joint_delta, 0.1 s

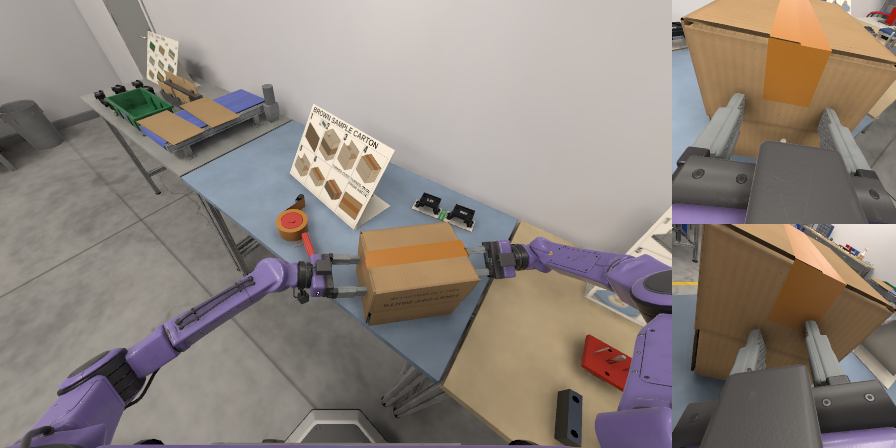R joints 91 52 33 58 62 -114 -134, 495 -329 120, -3 99 -14, 81 11 57, 44. L joints 30 36 123 102 -59 -38 -61, 458 -55 121, 13 -97 -21, -99 -13 0, 80. Torso joints 840. Base. Head 0 49. Camera 128 0 693, 66 0 -75, 0 -100 0

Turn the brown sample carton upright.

R533512486536482532504499 L527492493486513483527499 B500500500
